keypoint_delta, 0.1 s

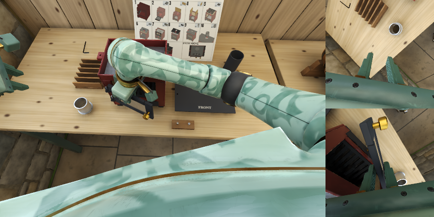R -114 467 278, -17 98 9, -46 0 -89, 20. L -393 343 257, -16 91 39, 35 42 -83, 31. Base. Head -14 64. Camera 655, 0 90 44, 100 0 0

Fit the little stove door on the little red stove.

R501493499500501501500501501 L500500500 B500500500
